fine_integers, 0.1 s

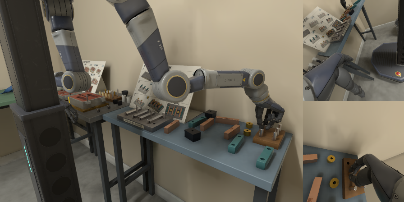R 537 -488 871, 0 0 -100, 87 -49 0, 4, tips 16 37 124, 24 56 126, 6 56 125, -9 40 62, -21 40 56. L 53 321 837, 0 0 -100, -70 71 0, 96, tips 15 12 123, 21 -106 124, 4 -106 125, -13 -107 122, -28 -104 102. Base. Camera -251 -640 1203, 68 67 -30, 69 -72 -4
53681,-48822,87071,-27098,-15843,3,368,1551,3701,12381,2391,5568,12595,632,5570,12540,-948,4002,6177,-2105,3952,5579,5256,32060,83743,-11870,29064,1,9600,1508,1200,12308,2108,-10569,12422,400,-10622,12529,-1252,-10690,12154,-2813,-10438,10221,0,0,0

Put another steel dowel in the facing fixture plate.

53676,-48812,87084,-27095,-15847,7,0,1584,4350,12173,2292,5078,12375,613,5204,12396,-948,4002,5885,-2102,4001,5383,5265,32042,83748,-11871,29068,0,9600,1508,1199,12309,2108,-10566,12423,400,-10620,12530,-1252,-10691,12154,-2813,-10438,10222,-1,-2,0
